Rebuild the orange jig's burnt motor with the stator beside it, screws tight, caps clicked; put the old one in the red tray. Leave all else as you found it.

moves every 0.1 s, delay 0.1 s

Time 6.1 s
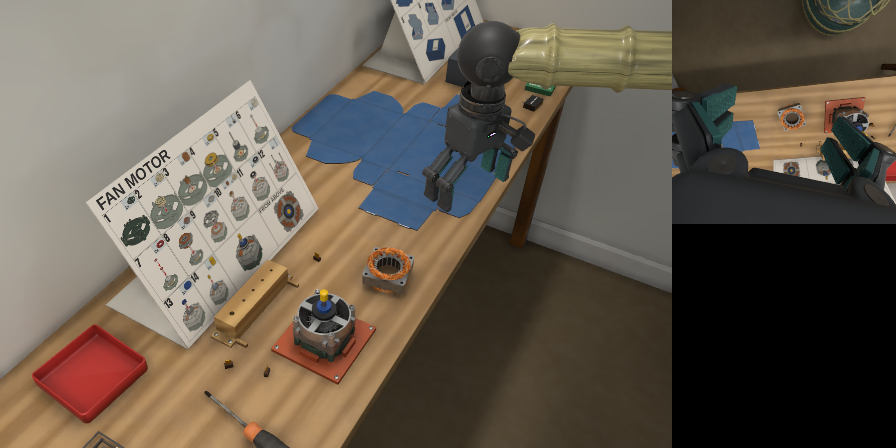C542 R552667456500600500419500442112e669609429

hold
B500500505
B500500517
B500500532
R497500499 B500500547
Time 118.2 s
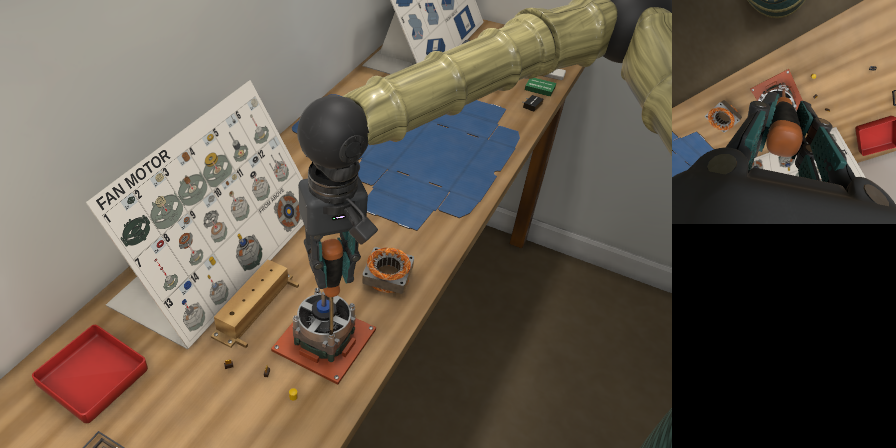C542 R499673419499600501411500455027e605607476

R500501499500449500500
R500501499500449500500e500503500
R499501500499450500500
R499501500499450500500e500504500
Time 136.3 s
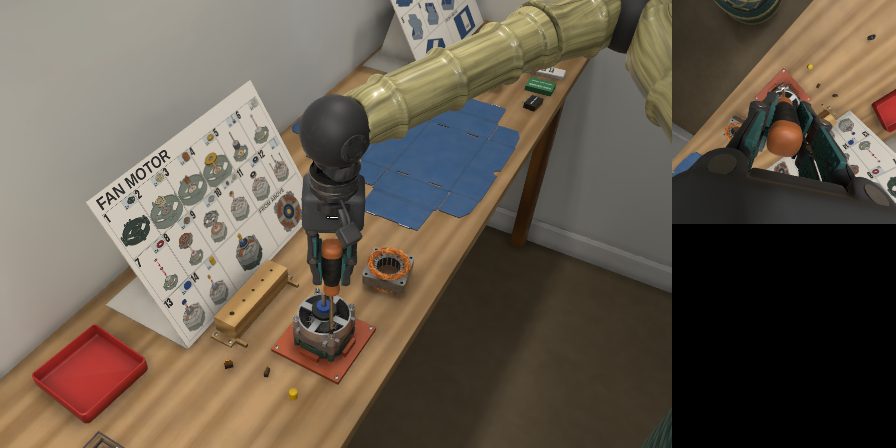C542 R499673419499600501401499484027e605603475

R500502500500449500500
R500502500500450500500e500504500
R500502499500449500500
R499502499500449499500e499504501
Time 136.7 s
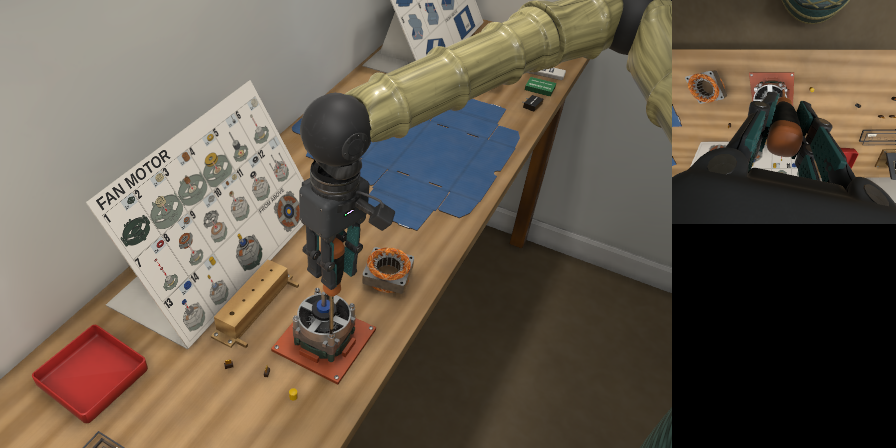C542 R499673419498600500439499420027e606604475

R499502499500449499500
R500502499499450500500e500504500
R500502499499450500500
R500501499499449500500e501504501
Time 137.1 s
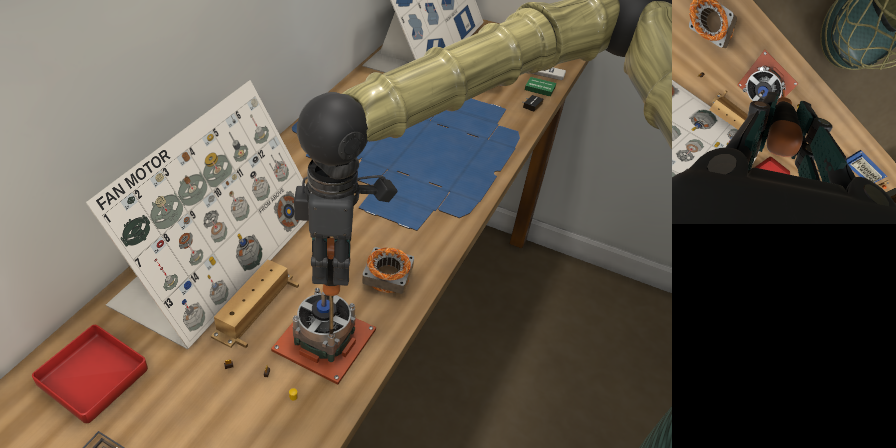C542 R499673419500600499510499401027e605605475

R500501499499449500500
R500501499499450500500e499504500
R500501499499449500500
R499501499499449499500e496503500
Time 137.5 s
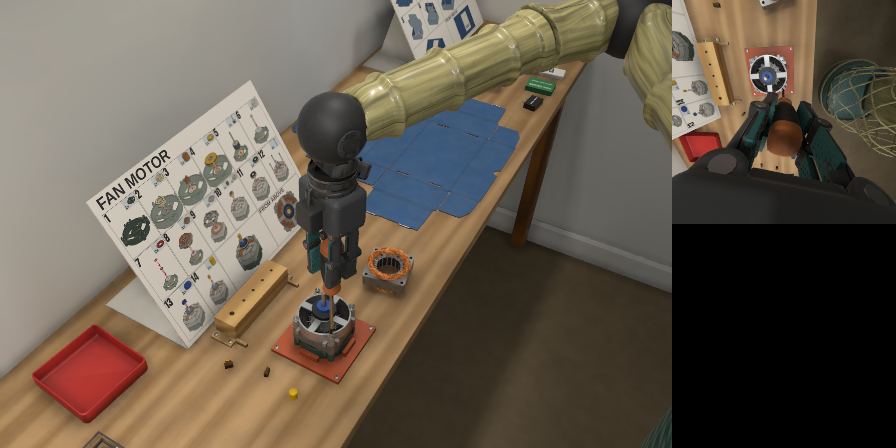C542 R499673419500600499576499435027e605606475

R499501499499450499500
R500501498499450500500e499502500
R501501498499448500500
R501501499500448500500e499504500
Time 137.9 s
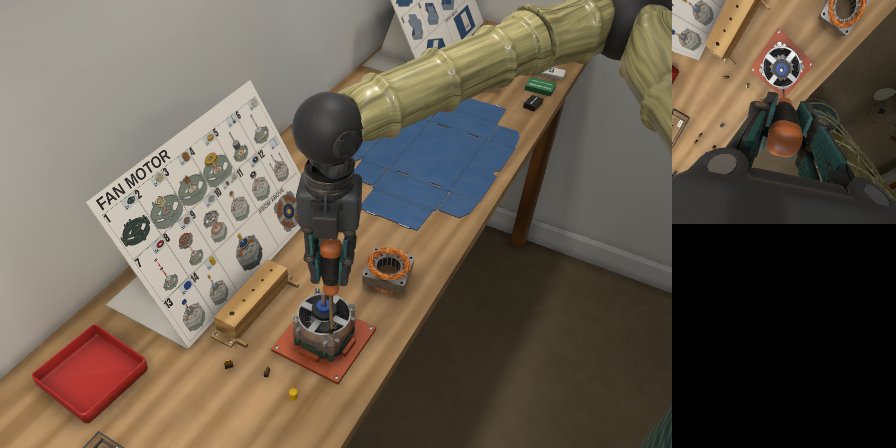C542 R499673419502600500600498506027e604606475

R500501499500448499500
R500501500499448499500e498505500
R500501500499448499500
R500501499500449500500
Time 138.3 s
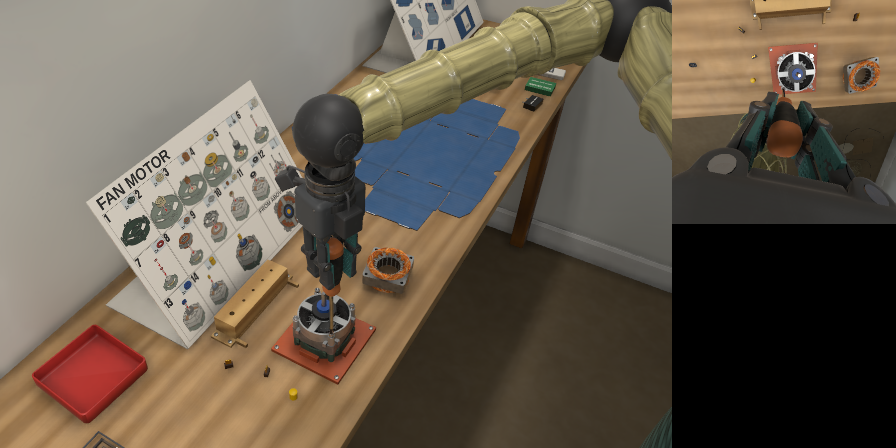C542 R499673419502600501566498575027e603607476

R500500499500454500500e500502500
R500495499500473500500
R500490500499495500500
R500491500499518500500
